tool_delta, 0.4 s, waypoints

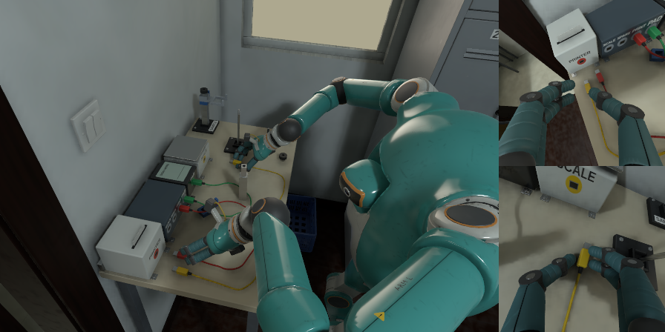R -7 724 865, -66 73 19, -3 -28 96, 19, tips 0 -18 145, 12 18 146, -12 18 147. L -98 619 427, -66 72 19, 54 29 79, 20, tips 0 19 146, 12 -18 147, -12 -18 147. Base. Camera 745, 3 65 76, 100 -4 0

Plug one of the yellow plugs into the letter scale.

R500501500500499500488t500506501i500493500m500493500 L501500500500500500501t500500500i500500500m500500500 B500500500
